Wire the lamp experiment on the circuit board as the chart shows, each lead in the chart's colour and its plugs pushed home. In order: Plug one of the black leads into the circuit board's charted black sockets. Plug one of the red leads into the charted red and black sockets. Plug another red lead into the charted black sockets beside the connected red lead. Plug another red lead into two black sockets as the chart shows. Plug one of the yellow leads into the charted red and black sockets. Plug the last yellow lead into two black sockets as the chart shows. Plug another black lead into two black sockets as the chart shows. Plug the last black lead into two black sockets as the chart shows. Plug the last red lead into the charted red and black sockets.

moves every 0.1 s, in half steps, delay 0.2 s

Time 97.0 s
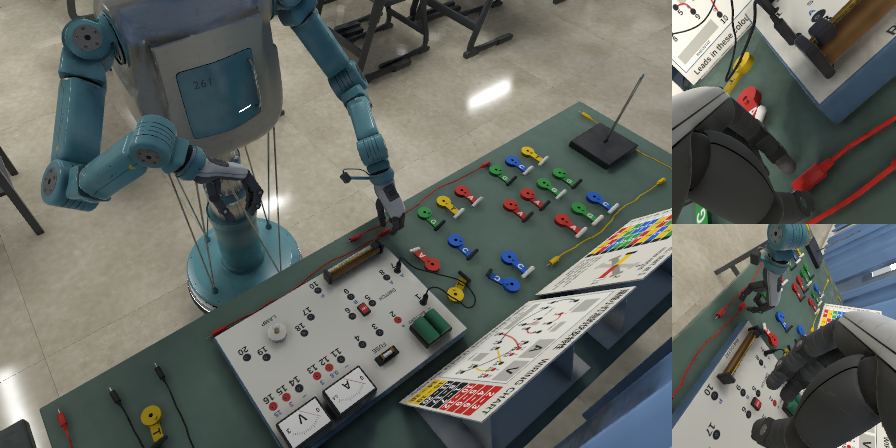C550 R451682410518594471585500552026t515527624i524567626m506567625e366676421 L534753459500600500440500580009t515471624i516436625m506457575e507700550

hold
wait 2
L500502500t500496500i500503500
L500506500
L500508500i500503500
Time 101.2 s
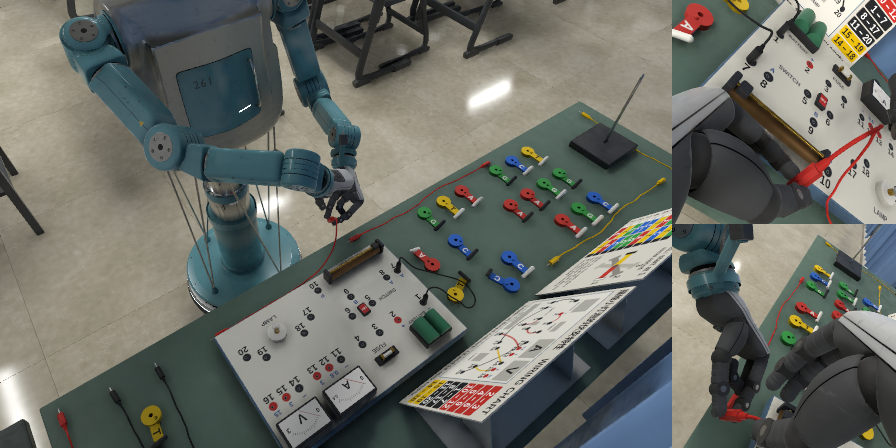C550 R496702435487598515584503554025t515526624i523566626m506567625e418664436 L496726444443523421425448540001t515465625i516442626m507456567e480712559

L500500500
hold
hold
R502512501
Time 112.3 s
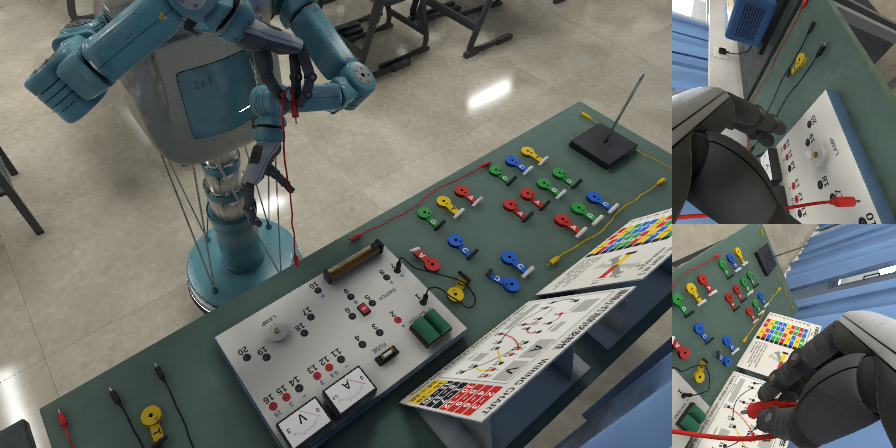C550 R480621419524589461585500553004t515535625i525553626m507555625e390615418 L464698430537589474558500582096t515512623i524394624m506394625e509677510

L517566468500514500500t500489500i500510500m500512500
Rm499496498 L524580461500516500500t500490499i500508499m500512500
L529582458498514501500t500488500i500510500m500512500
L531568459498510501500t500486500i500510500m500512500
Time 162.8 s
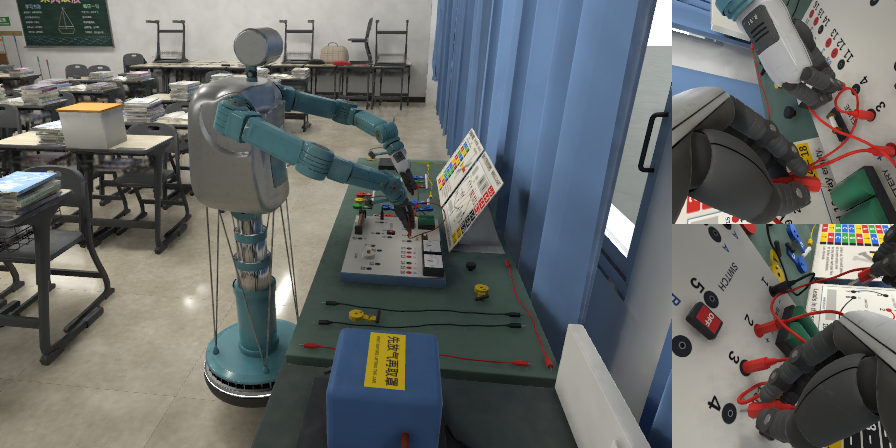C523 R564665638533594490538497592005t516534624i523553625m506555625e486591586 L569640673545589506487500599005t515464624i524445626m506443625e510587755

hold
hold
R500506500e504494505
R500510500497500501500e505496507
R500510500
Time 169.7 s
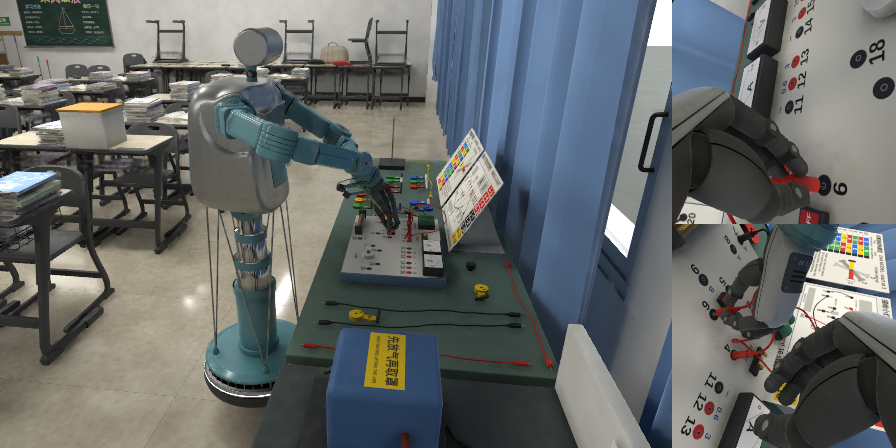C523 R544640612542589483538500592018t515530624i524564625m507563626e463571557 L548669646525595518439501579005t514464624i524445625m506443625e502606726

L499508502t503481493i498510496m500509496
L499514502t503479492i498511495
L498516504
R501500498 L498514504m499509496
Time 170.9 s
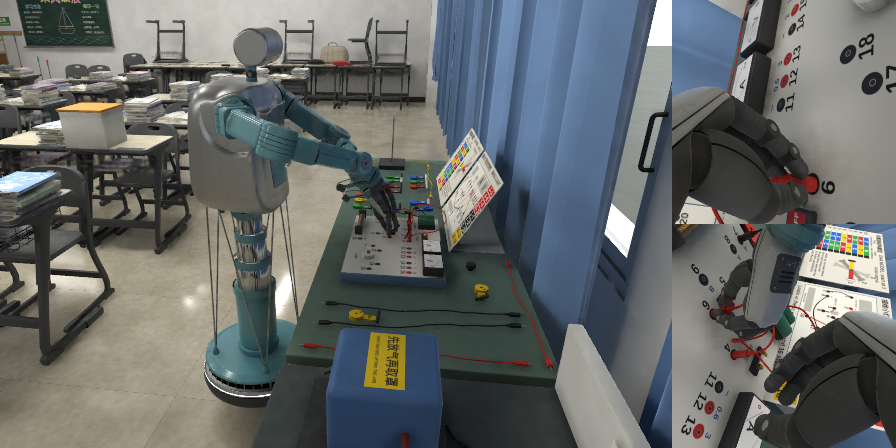C523 R544640612542589483538500592018t515530624i524564625m507563626e463571557 L547672647525595517439502579002t513463624i524448624m506443624e501608726

L497524505t505480492i497508497m500510495
hold
L499522506
Lt505480492i498508497m500510496
L499520506t503485495i499506498m500507498
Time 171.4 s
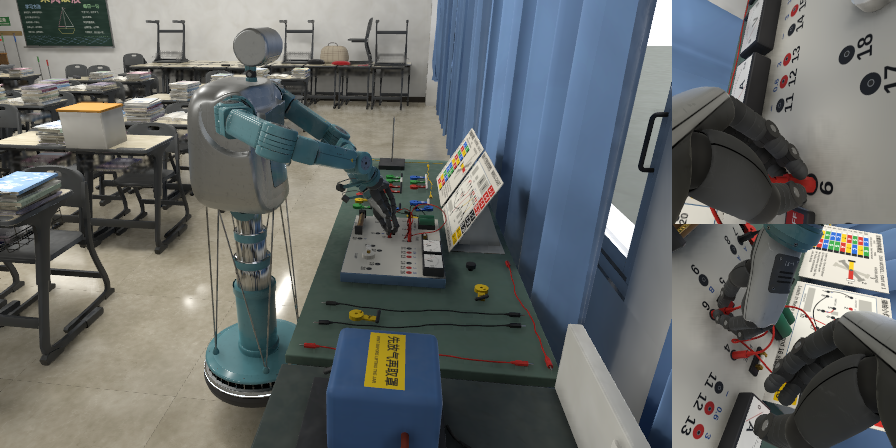C523 R543640612542589483538500592018t515530624i524564625m507563626e463571557 L547672646526595517439502579002t513462624i523448624m506442624e501608726

L500514504502500501500t501495498i500502499m500503499
L500506500500500500500t500501500i500499500m500500499
L501502498t500501500i500498500m500499500
L501500498t500501500i500497500m500498500
L500498500t500502500i500497500m500498500
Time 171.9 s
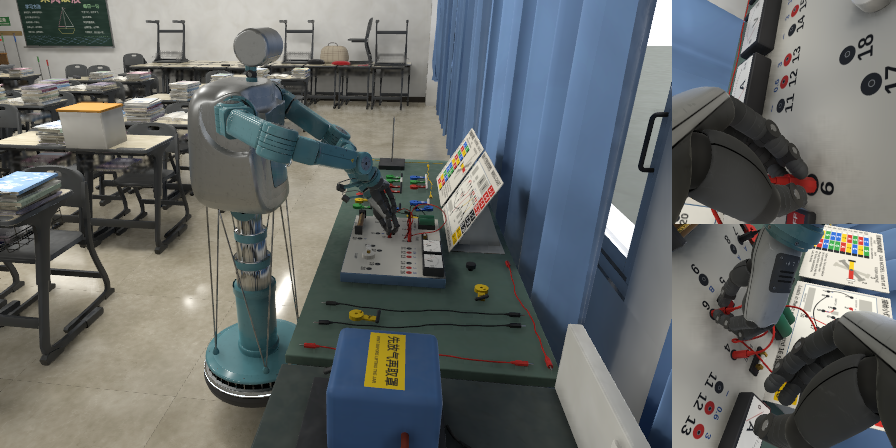C523 R544640612542589483538500592018t515530624i524564625m507563626e463571557 L547672646526595517439502579004t512464624i524447624m506441624e501608726

L500496500t501504500i500495501m500496500
L498490499i500496500m500496499e506490501
L496482498i500495500m500498500
L492464494t501502500i500496500
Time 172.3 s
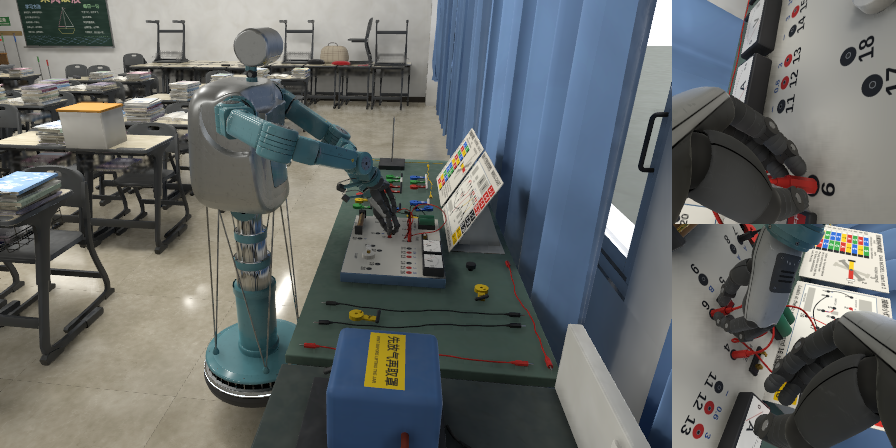C523 R544640612542589483538500592018t515530624i524564625m507563626e463571557 L547671646525595517439502579011t513467624i524443625m506438625e501608726

L487446491t502501500i500496501m500501501
L480428487
L476420485i500498501
L480434487
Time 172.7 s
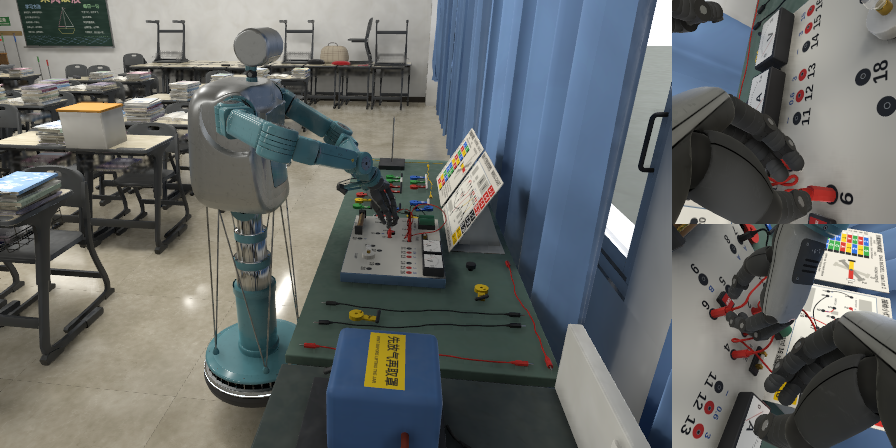C523 R544640612542589483538500592018t515530624i524564625m507563626e463571557 L545662645526595517439502580016t514469624i524438625m506437625e503605727

L489458492e509478496
L496480495m500499500e506486497
Le503494499
L498500499
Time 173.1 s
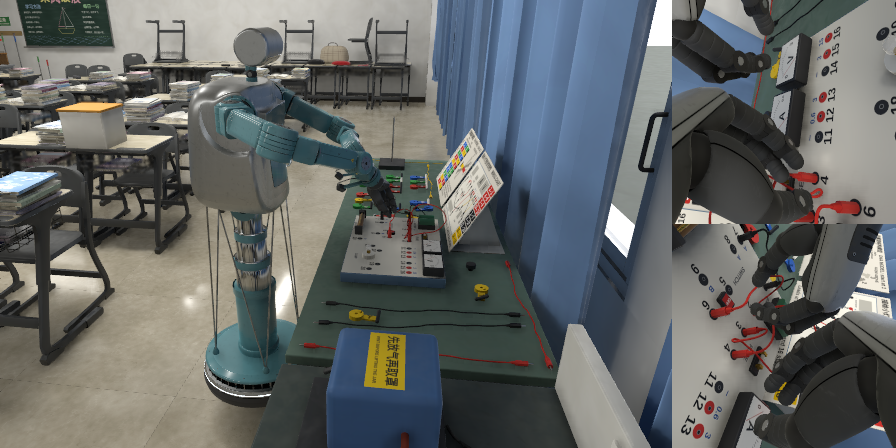C523 R544640612542589483538500592018t515530624i524564625m507563626e463571557 L541649642526595517439502579017t515469624i524437626m506437625e506600726

hold
Lt500501501
Lt500505502i500494502m500504498
Lt500518503i498480503m499515486
Lt500531501i496468501m499521468
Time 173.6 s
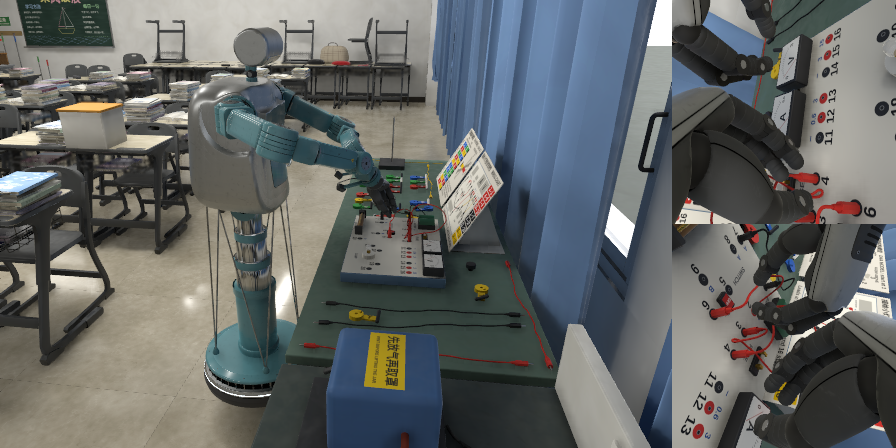C523 R544640612542589483538500592018t515530624i524564625m507563626e463571557 L541649642526595517439502579018t515470624i524437626m506436625e506599726

Lt501536498i494466497m500514459
Lt501528496i495476495m501504466
Li495488496m501500481
Lt500506498m501501492
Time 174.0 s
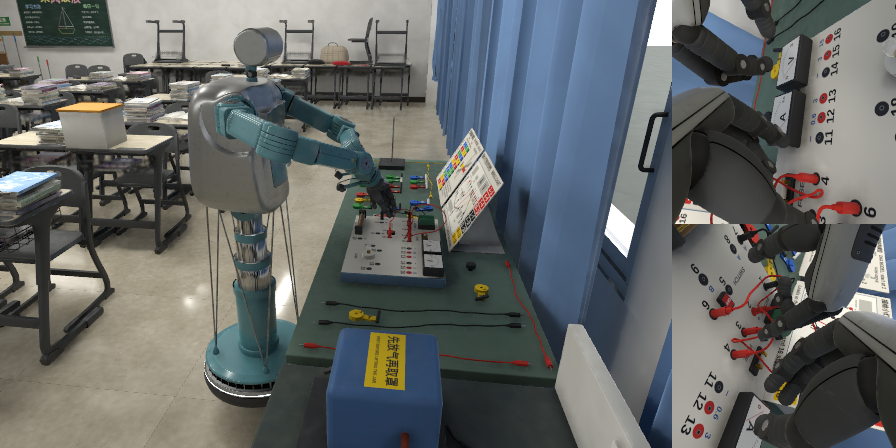C523 R544640612542589483538500592018t515530624i524564625m507563626e463571557 L541649642526595517439502579058t515502626i519402626m505457588e506599726

Lm500501496
hold
hold
hold
R497490505499498502500t500496500i500503500m500504500 L503498506499506502500t500491502i500504501
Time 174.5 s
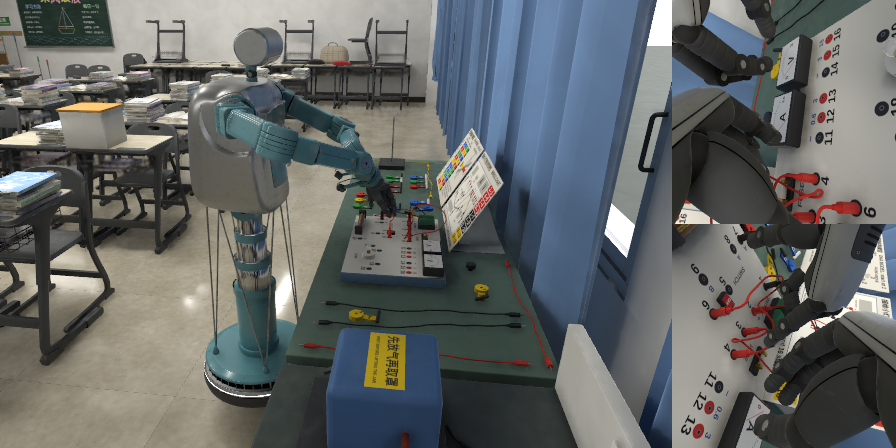C523 R544640612542589483538500592018t515530624i524564625m507563626e463571557 L541649642525595517439502579070t515512623i515398625m506456574e506599726

R493478512501496503500i500504500 L505494516500512504500t500485502i500509501
R489460526502492505500 L508488532499524511500t500484501i500511500
R484442534502490508500 L513482543497534514500t500488500
R479426543502488508500 L516478554497544519500t500490500
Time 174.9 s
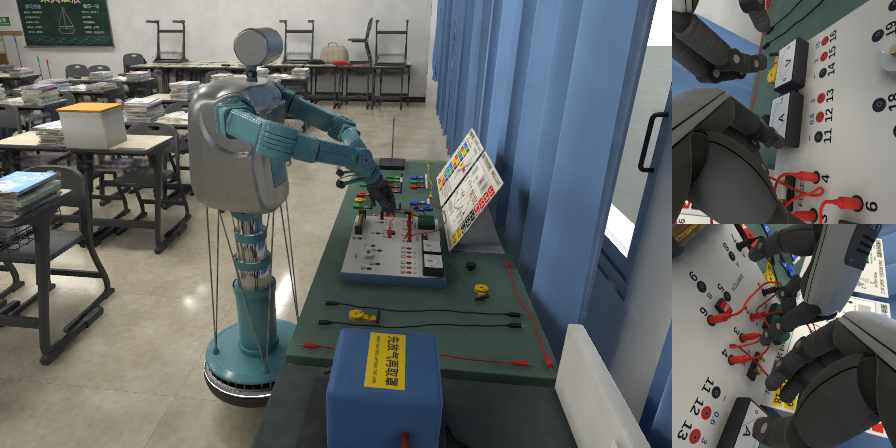C523 R543637614541590484536500593024t515527624i524566625m507567626e463570557 L541648644524596515445501583055t516502625i515407627m506456574e507599729

R474418548504486509500 L519474562496548520500t500488500i500504499
R475420546503486511500 L521472563495550522500t500488500i500510500
R481432540502488508500e510464510 L520474561495550522500t500490500i500512500
R488454527502492505500e509474509 L518476555496546520500t500491500i500511500
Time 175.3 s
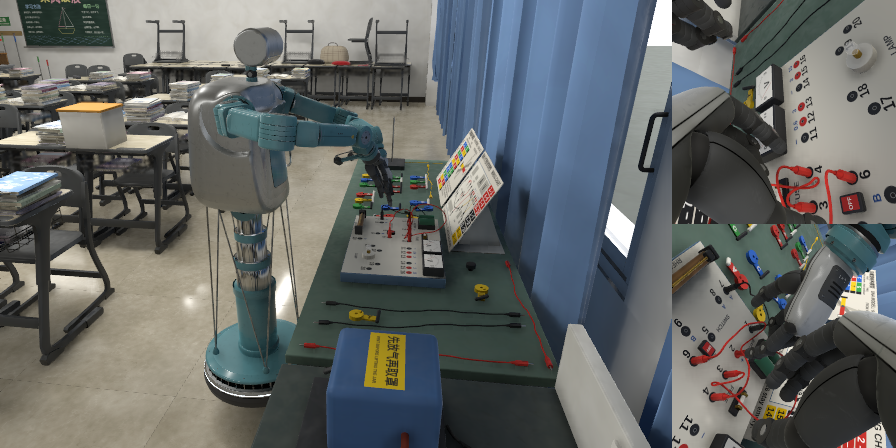C523 R538621623537592490527500596026t515526624i524568625m507567626e464564557 L545644656515599506475498597039t516488625i515412625m506456574e510593743

R491472516502494505500 L515480549498540517500t500492500i500512500
R496486507 L512486533498530512500t500501500i500502500
L506490519498518508500t500494498i500510498m500500498
L502496508500508504500t500498500i500504500m501500500
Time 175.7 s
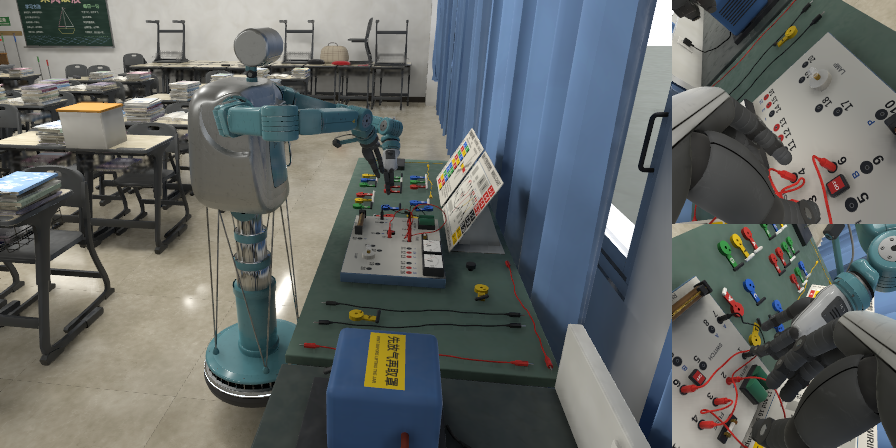C523 R535612629533594493521500598026t515526624i524568625m507567626e465559559 L548639667502600500507499600021t515477625i515427626m506457574e510590749

Lt500496500
Lt500501500i500499500m500500501
Lt500491498i501509498m500500499
Lt500499500i500501500m499500500
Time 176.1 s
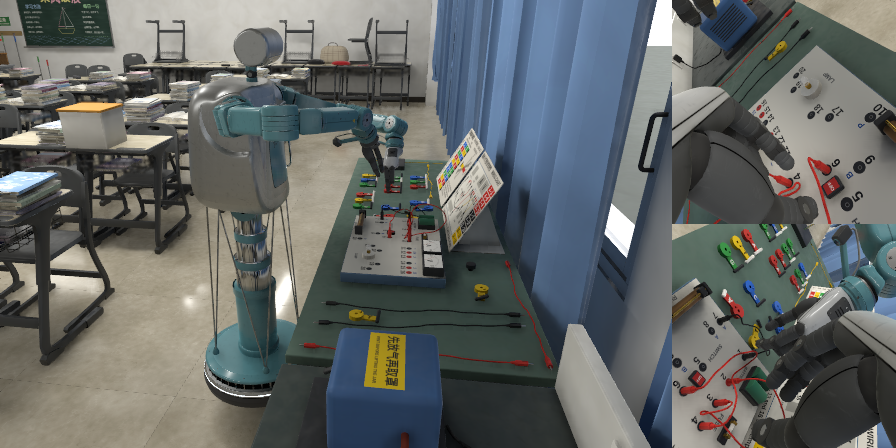C523 R535612629533594493521500598026t515526624i524568625m507567626e465559559 L548638669500600500513500599016t516475624i515431626m507457574e510590748

Lt500496499i500504499
Lt501491498i501508498m500500497 B499499500
Lt499502501i499498501m500500501 B499495500
Lt499504501 B498489500
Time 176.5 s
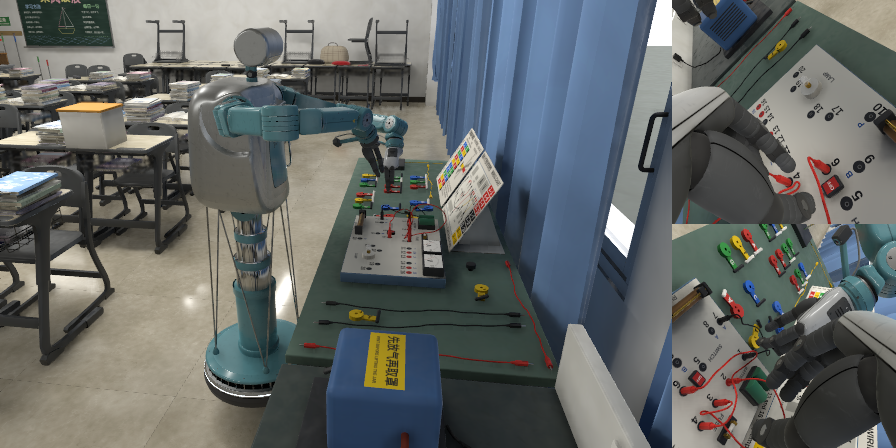C523 R535612629533594493521500598026t515526624i524568625m507567626e465559559 L548638669500600500513500599010t516471623i516435624m506457574e510590748

B496482500
B495475500
B494470500
B492465500
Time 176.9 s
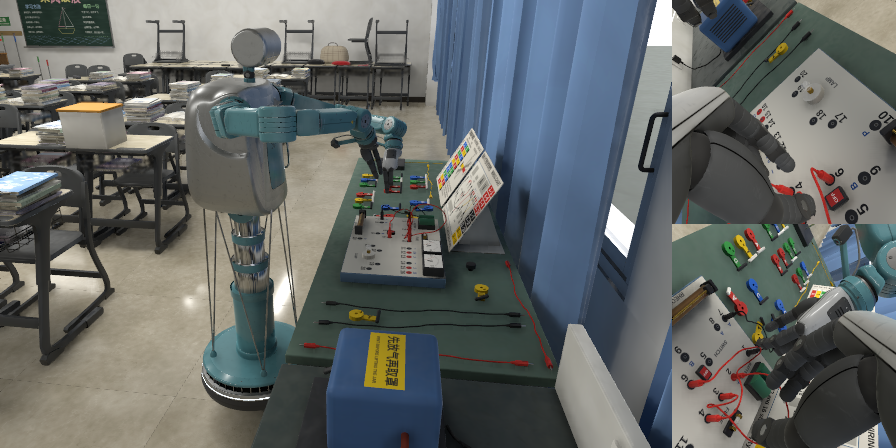C523 R533612623533594493521500598026t515526624i524568625m507567626e464559554 L546638663500600500513500599013t515473624i515433626m506457574e509590743

L500500500 B491459500
R498500499 B491454499
B490450499
B489447500
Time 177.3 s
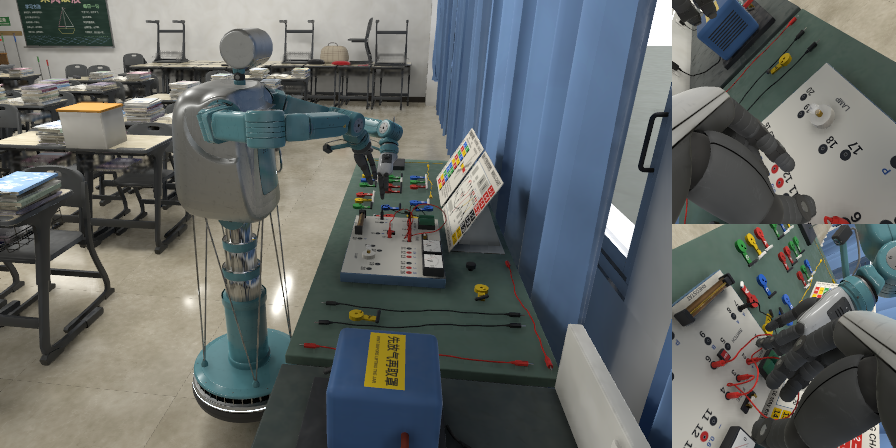C523 R527612607533594493521500598026t515526624i524568625m507567626e458559539 L540638647500600500513500599014t515474624i515433626m506457574e503590728

B488443500
B487440500
B487437500
B486434500
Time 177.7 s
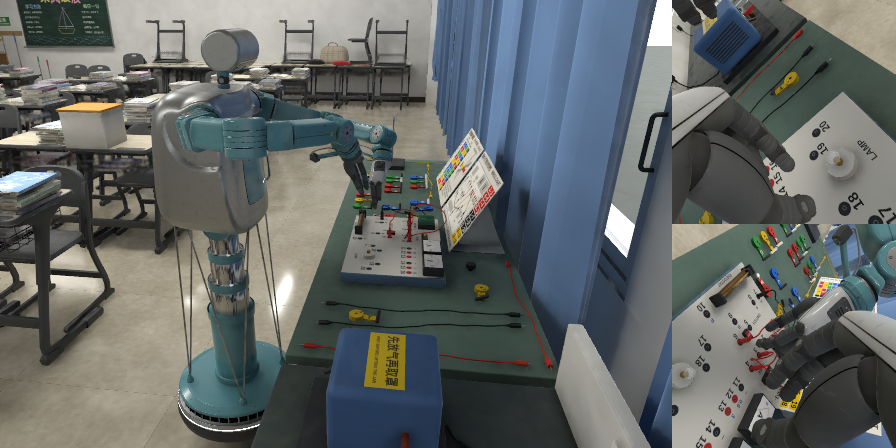C523 R518612583533594493521500598026t515526624i524568625m507567626e450559516 L532638623500600500513500599014t515474624i515433626m506457574e495590705

B486433499
B486432499
B486431500
B486431500
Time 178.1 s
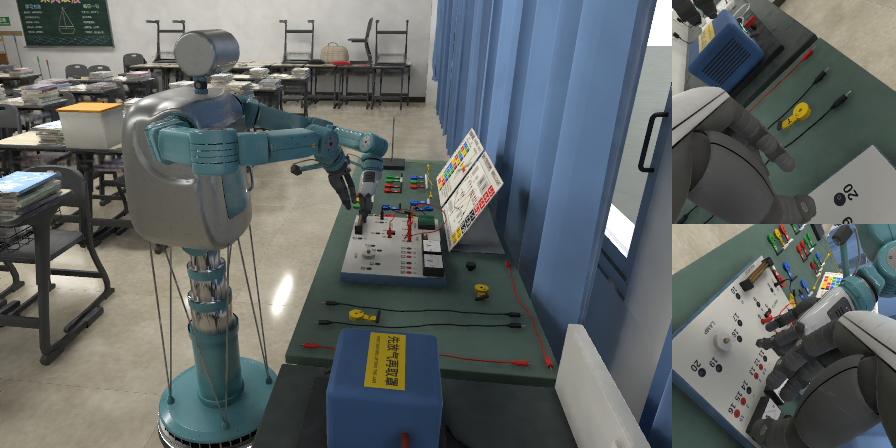C523 R508612554533594493521500598026t515526624i524568625m507567626e440559488 L521638594500600500513500599014t515474624i515433626m506457574e485590677

B486432500
B486433499
B486434499
B486436500
